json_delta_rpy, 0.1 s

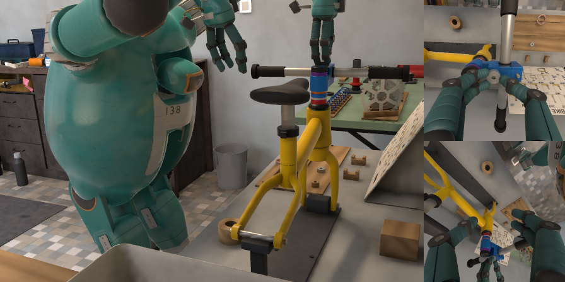R 319 -49 391, 16 22 -96, -81 59 0, 58, tips 0 -38 145, 12 37 147, -12 37 147. L 470 128 383, -1 -1 -100, -1 100 -1, 16, tips 0 17 145, 12 -17 146, -12 -14 146. Base. Camera 743 -920 522, -47 83 -30, 88 47 -6

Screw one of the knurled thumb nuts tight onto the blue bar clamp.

{"left": {"position": {"x": 0.4, "y": -0.1, "z": 0.1}, "rotation": {"roll": 0.0, "pitch": -0.3, "yaw": -12.1}, "grip": 0.00, "thumb": {"thumb_x": 0.0, "thumb_y": -1.0, "thumb_z": -0.5}}}
